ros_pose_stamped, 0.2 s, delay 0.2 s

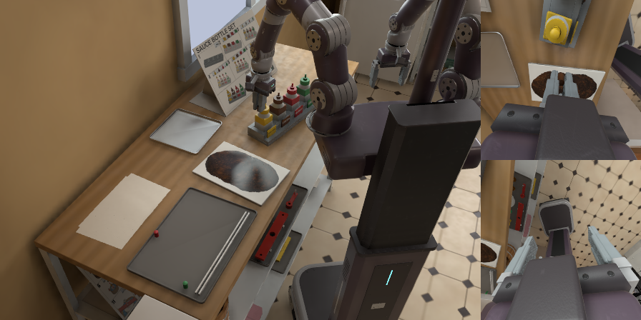R 335 -100 262, 0 0 -100, 0 -100 0, 94. L 349 346 182, -2 2 -100, -69 -72 0, 12. Base. Camera -969 576 1165, 73 -9 -68, -12 -99 0
right_pose: {position: {x: 0.3354, y: -0.1000, z: 0.2617}, orientation: {x: 1.000, y: 0.000, z: -0.001, w: 0.002}}
right_gripper: {position: 0.0940}
left_pose: {position: {x: 0.3486, y: 0.3459, z: 0.1816}, orientation: {x: -0.927, y: 0.374, z: 0.011, w: 0.005}}
left_gripper: {position: 0.0124}
base: {forward: 0.0000, left: 0.0000, turn_left: 0.000}

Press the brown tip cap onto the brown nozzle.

right_pose: {position: {x: 0.3356, y: -0.1002, z: 0.2616}, orientation: {x: 1.000, y: 0.000, z: 0.000, w: 0.001}}
left_pose: {position: {x: 0.4405, y: 0.2740, z: 0.1968}, orientation: {x: -0.927, y: 0.374, z: 0.005, w: 0.000}}
left_gripper: {position: 0.0003}
base: {forward: 0.0001, left: 0.0001, turn_left: 0.000}
